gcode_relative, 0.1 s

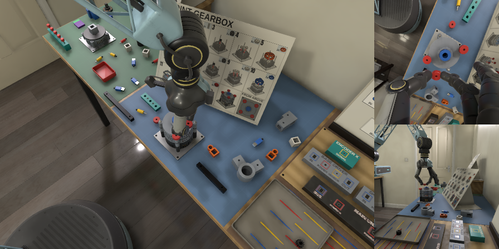R 623 -306 158, 0 0 -100, 97 24 0, 17, tips 0 -23 175, 30 94 176, 0 18 178, -30 94 176. Camera 331 -525 746, 41 31 -86, 58 -82 -2

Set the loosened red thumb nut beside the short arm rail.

G91 G1 X-19.5 Y-2.8 Z1.2 A0.0 B-0.1 C-10.0 S2.8
